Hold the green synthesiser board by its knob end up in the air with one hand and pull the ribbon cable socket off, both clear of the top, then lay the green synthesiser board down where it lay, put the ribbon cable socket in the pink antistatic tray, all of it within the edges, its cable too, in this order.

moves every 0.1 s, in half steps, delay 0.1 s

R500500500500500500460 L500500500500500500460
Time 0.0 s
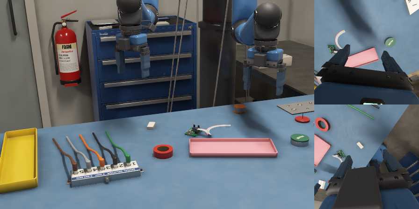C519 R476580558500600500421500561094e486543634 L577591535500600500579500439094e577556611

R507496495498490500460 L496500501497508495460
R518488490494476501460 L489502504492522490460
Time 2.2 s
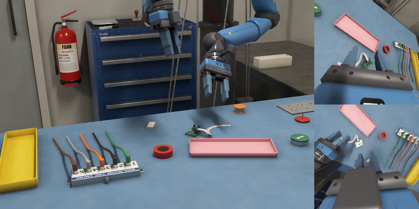C519 R509561541519595474433493426022e494539629 L542598543492559419407467484051e606548640

L460506514482554476500
R500500500 L460506514483554474500
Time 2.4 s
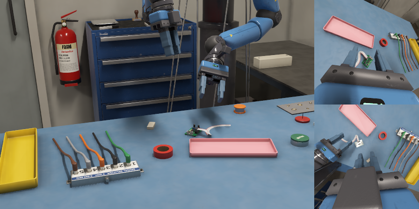C519 R509561541519595474433493426022e494539629 L537598544481555419403476506051e608547641

L464506515484548476500
L469506514486542481500
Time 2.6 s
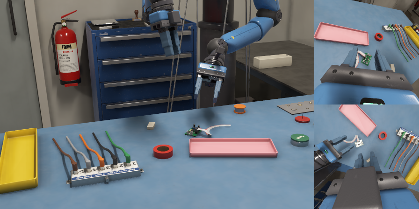C519 R509561541519595474433493426022e494539629 L533599546470552420405487527051e608547643

L475504511489534485500
L482502509492526490500
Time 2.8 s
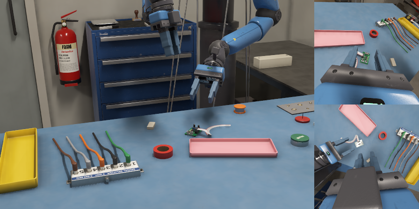C519 R509561541519595474433493426022e494539629 L530600547462551423409495541051e608546644

L489502506495516493500
hold
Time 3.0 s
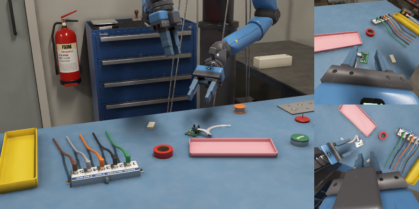C519 R509561541519595474433493426022e494539629 L528600548457550425413499549051e607546645

hold
hold
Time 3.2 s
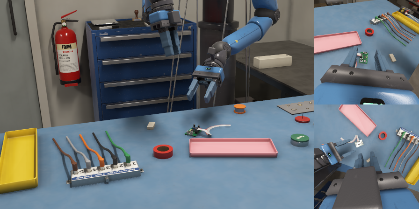C519 R509561541519595474433493426022e494539629 L528600548457550425413500550051e607546645

R500504500 L500504500
R500518500e500518500 L500518500e498518502
R500536500e500536500 L500534500e500536502
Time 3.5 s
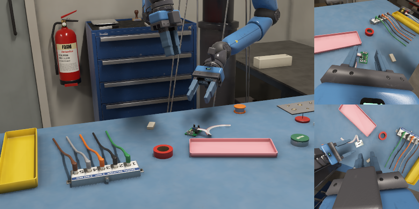C519 R509562541519595474433493426022e494539629 L528601548457550425413500550051e607546645

R500546500e500544502 L500546500e500544500
R500550500e499544504 L500550500e498542498
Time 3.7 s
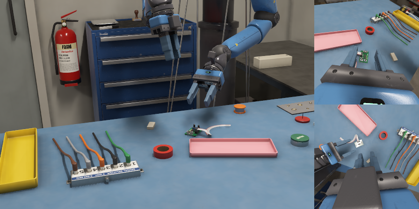C519 R509566541519595474433493426022e494543629 L528605548457550425413500550051e607550645

R500546500e500542502 L500546500e498542500
R500538500e500540500 L500538500e500540500
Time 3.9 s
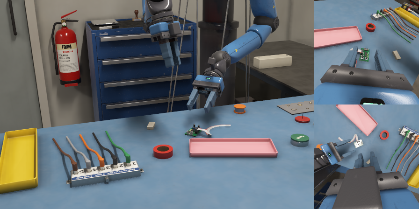C519 R509571541519595474433493426022e494548629 L528610548457550425413500550051e607555645

R500526500e501536496 L500526500e502538502
Re501522496 Le504524503
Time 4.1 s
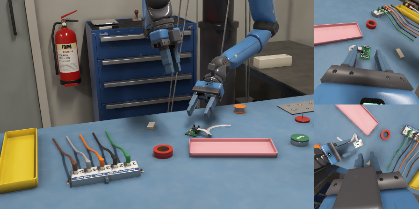C519 R509576541519595474433493426022e494553629 L528615548457550425413500550051e607559645

R500500500 L500502502
hold
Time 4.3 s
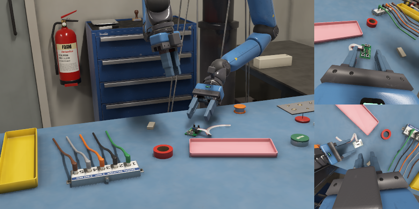C519 R509577541519595474433493426022e494555629 L528616548457550425413500550051e607562645

hold
hold
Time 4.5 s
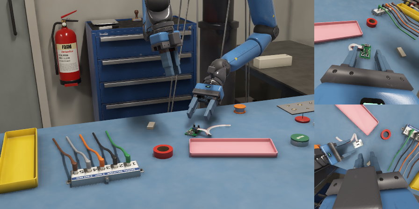C519 R509577541519595474433493426022e494555628 L527616548457550425413500550051e607562645

L497514493
L493526486500502500500
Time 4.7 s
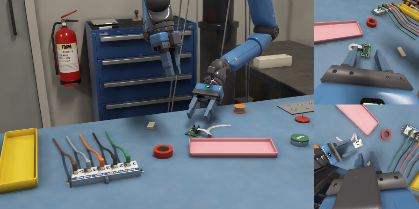C519 R509577541519595474433493426022e494555628 L527616548457550425413500550051e607562645

L491530486
L493530486
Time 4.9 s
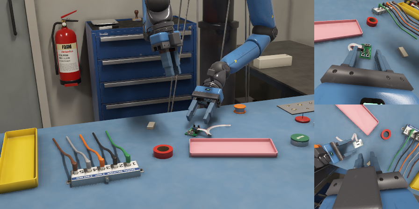C519 R509577541519595474433493426022e494555628 L527619547456550425414500550051e605563644

L492524488
L493516493
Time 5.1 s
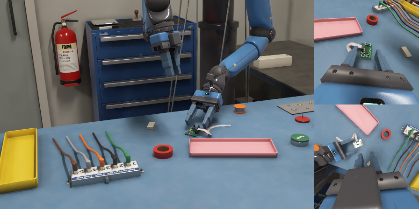C519 R508577541519595474433493426022e494555628 L526623545456550425414500551051e603565643

L496508497
hold
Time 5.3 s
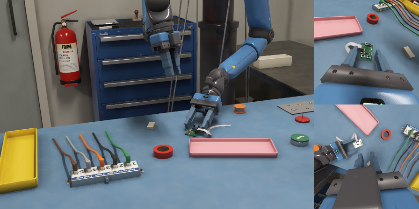C519 R508577541519595474433493426022e494555628 L525624544456550425414500551051e602565642

L502502500500500500500
L502502500500500500460
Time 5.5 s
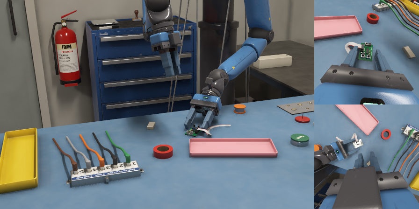C519 R509577541519595474433493426022e494555628 L525625544456550425414500551051e601565642

L500502500500500500460
L500502500500500500460
hold
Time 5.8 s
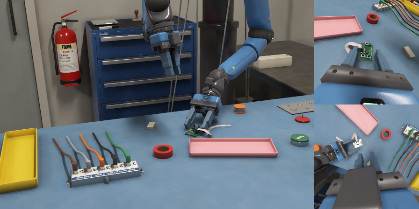C519 R508577541519595474433493426022e494555629 L525625544456549425414500551051e601565642

R500500500 L500502500500500500460
L500502500500500500461
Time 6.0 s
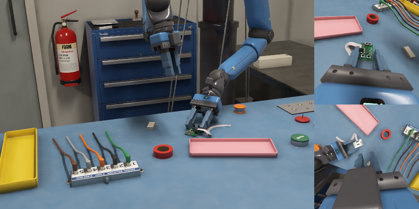C519 R509577541519595474433493426022e494555628 L525625544456549425414500551039e601565642

L500498500
L500480500
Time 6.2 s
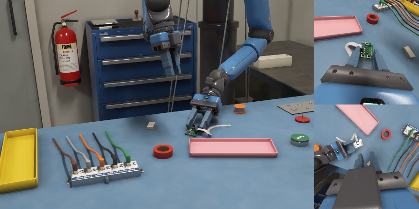C519 R509577541519595474433493426022e494555629 L525625544456549425414500551039e602565642

L500454502498502498500
L498432508493506493500
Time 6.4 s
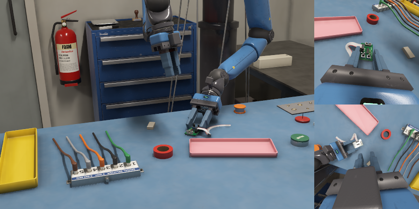C519 R508577541519595474433493426022e494555629 L525623544456549425414500551039e602565642

L496418511486510489500
L493412515481514484500
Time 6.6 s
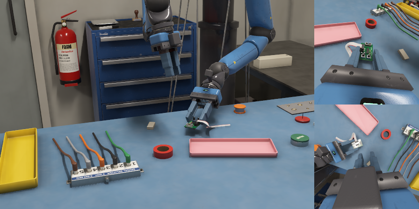C519 R508577541519595474433493426022e494555629 L525616544456549425415503553039e604564644

R504500503 L490414516477516481500
R516502513 L491424514479516483500
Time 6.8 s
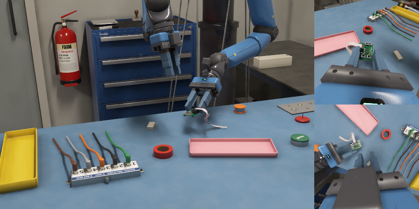C519 R509577541519595474433493426022e494555629 L524606546455547424418512556039e608563645

R529504526 L491436513482514486500
R538510532 L494452511488510489500
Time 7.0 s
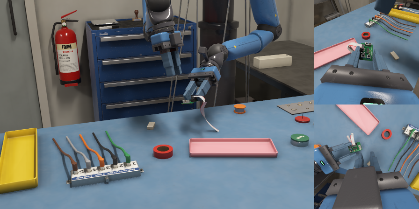C519 R510578542519595474433493426022e495556630 L523597548453544423423523560039e611561645

R541516531 L496468507491506492500
R531524519 L497484504495504497500
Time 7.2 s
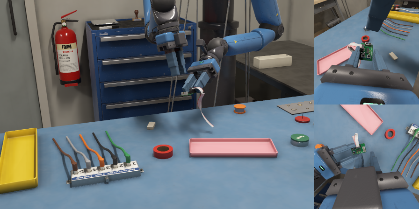C519 R514579546519595474433493426022e496558633 L522592549452542423427529562039e612561644

R519530506
R510526500 L500500498
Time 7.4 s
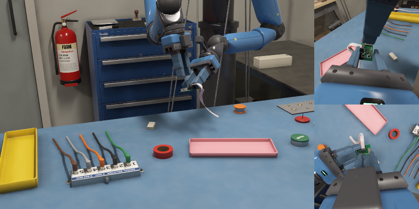C519 R518581548519595474433493426022e498559635 L522590550451541423428532562039e613560644

R507518497
hold
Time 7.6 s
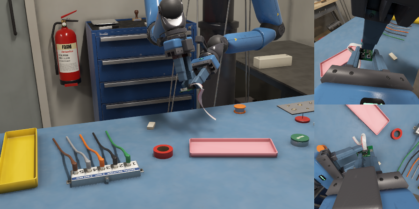C519 R519584548519595474433493426022e498560636 L522590550451541423428532562039e613560645

hold
hold
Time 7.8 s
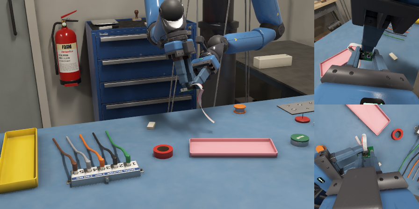C519 R519585548519595474433493426022e498560636 L522590549451541423428531562039e613560645

hold
hold
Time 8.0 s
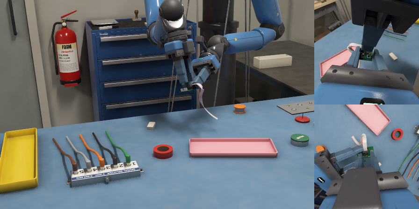C519 R520585548519595474433493426022e498560636 L522590549451541423428531562039e613560645

R500504498
R502508498
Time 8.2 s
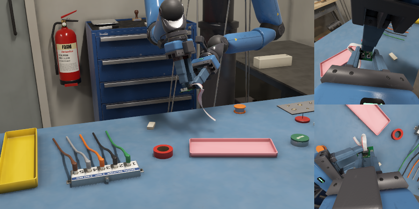C519 R519585548519595474433493426022e498560636 L522590549451541423428531562039e613560645

R502508498
R502508498
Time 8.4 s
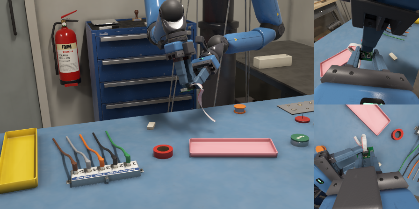C519 R520586548519595474433493426022e498560636 L522590549451541423428531562039e613560645

R503506496
R502506498
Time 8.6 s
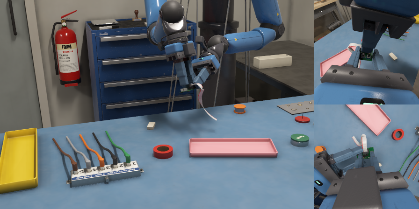C519 R520587547519595474433493426022e498560636 L522590549451541423428531562039e613560645

R500506498
R500506500
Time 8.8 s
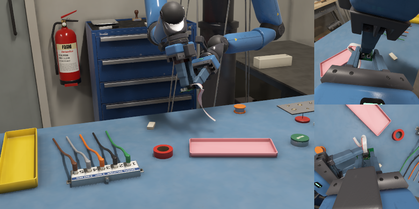C519 R520588547519595474433493426022e498560636 L522590549451541423428531562039e613560645

R500504500
hold
